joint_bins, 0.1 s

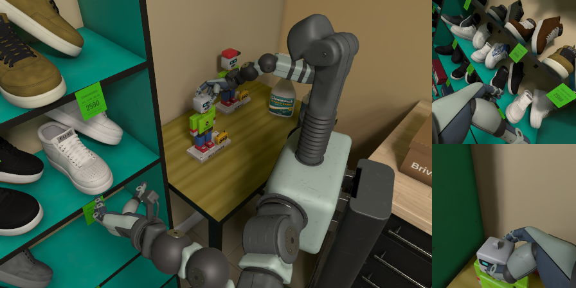R joints 91 92 101 116 41 -5 -25, 496 -321 247, 25 72 -65, 95 -32 1, 41, tips 13 12 104, 20 66 105, 5 66 105, -9 36 47. L joints 148 104 98 139 72 -13 41, 375 303 436, 55 -82 -12, -77 -56 30, 81, tips 13 10 103, 18 -89 104, 3 -89 105, -11 -90 102. Torso joints 819. Base. Camera 8 647 986, 31 -68 -66, -91 -42 1

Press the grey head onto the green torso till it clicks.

128 128 128 128 128 128 128 91 128 118 130 128 134 129 127 133 129 128 128 128 128 128 128 128 128 128 128 255 128 128 128 128 128 128 128 128 128 128 128 128 128 128 128 128
